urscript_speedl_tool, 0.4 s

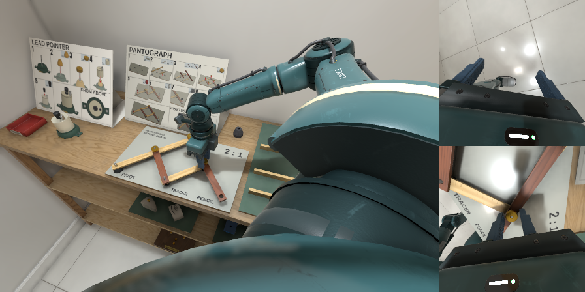R -50 528 438, 0 100 0, 37 0 93, 33. L -297 878 -157, -8 82 -56, -65 39 66, 110. Base. Head -48 46. Camera 1425, 0 72 69, 100 0 0

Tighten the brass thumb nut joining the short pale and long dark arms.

speedl(in_tool([-0.001, -0.001, 0.000, 0.00, 0.00, -1.95]), a=5) # right
rq_move(179) # right
speedl(in_tool([0.000, 0.000, 0.000, 0.00, 0.00, 0.00]), a=5) # left
rq_move(0) # left
set_base([0.000, 0.000, 0.000])
set_head([0.00, 0.00])
